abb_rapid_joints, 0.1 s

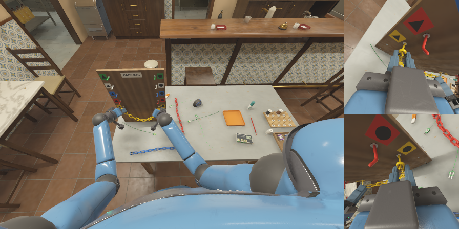R joints -22 9 94 -13 -53 58, 634 -36 196, 77 11 -63, -29 -81 -51, 20. L joints 6 16 87 26 -60 4, 684 198 203, 69 -31 -65, 6 -88 47, 20. Torso joints 790. Base. Camera 101 -16 906, 56 -13 -82, -22 -98 0
T_ROB_R: MoveAbsJ [-22.1,9.1,93.7,-13.4,-53.2,57.5], vmax, fine, tool0;
T_ROB_R: g_MoveTo 19.8;
T_ROB_L: MoveAbsJ [6.4,15.8,86.9,26.1,-60.4,4.1], vmax, fine, tool0;
T_ROB_L: g_MoveTo 20.0;
Set_torso [790.3];
Set_base [0.0,0.0,0.0];

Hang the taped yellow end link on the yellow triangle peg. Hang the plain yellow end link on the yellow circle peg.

T_ROB_R: MoveAbsJ [-21.4,10.2,91.3,-13.1,-51.8,57.2], vmax, fine, tool0;
T_ROB_R: g_MoveTo 0.0;
T_ROB_L: MoveAbsJ [6.0,17.0,84.1,26.1,-58.6,3.7], vmax, fine, tool0;
T_ROB_L: g_MoveTo 0.0;
Set_base [-0.1,0.0,0.0];
